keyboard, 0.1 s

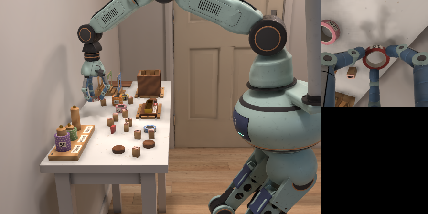R -273 428 1412, -1 100 0, -100 -1 3, 39, tips 0 -25 146, 25 14 146, -24 14 146. Camera 501, -1 32 95, 100 2 0

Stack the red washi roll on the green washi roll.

> a2 r8 s20 x15
